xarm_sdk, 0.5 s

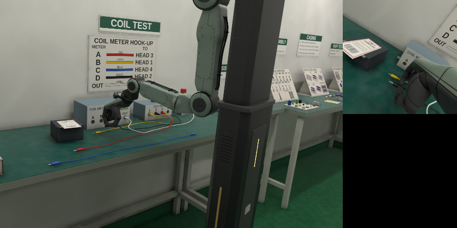R 531 67 47, 3 15 -99, 99 -15 1, 0, tips 22 43 128, 25 66 130, 8 54 76, -13 52 68. Base. Camera -566 1073 510, 57 -78 -25, -79 -60 8
arm.set_servo_cartesian([530.8, 67.4, 47.4, 179.4, -8.9, 81.6])
arm.set_gripper_position(0)
arm.move_thumb(22.2, 43.3, 127.8)
arm.move_index(24.7, 66.3, 130.3)
arm.move_middle(8.2, 54.2, 76.0)
arm.move_ring(-13.4, 52.1, 67.7)
base.move(0.0, 0.0, 0.0)

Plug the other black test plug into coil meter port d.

arm.set_servo_cartesian([530.6, 38.8, 51.6, 177.2, -8.7, 61.1])
arm.set_gripper_position(3)
arm.move_thumb(24.3, 58.7, 120.2)
arm.move_index(27.8, 51.3, 121.5)
arm.move_middle(8.2, 53.8, 76.3)
arm.move_ring(-13.4, 52.2, 67.7)
base.move(-0.1, 0.0, 0.0)
